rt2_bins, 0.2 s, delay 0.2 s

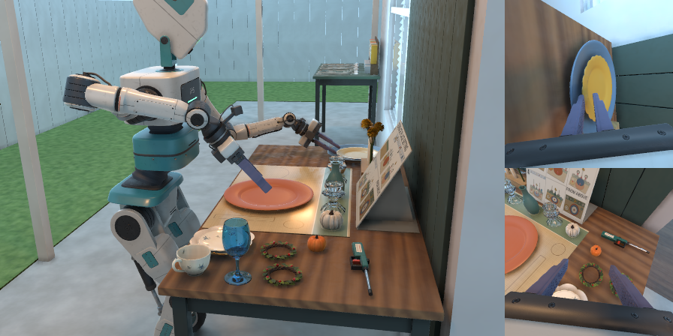R 475 -410 216, 57 27 -77, 43 -90 0, 92. L 635 570 40, 84 8 -53, 53 5 85, 19. Base. Camera 734 -1699 679, -20 93 -31, 98 21 -3

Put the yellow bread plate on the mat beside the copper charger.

0 128 128 128 128 128 128 71 129 128 126 128 128 128 218 128 128 128
